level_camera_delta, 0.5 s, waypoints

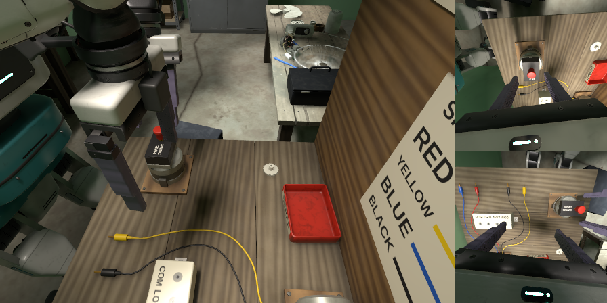R -118 305 256, 0 100 0, 19 0 98, 128. L -157 349 417, 0 94 -33, 100 2 3, 68. Base. Camera 516, -1 73 68, 100 1 0

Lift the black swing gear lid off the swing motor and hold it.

R500500500 L500514482497510498500
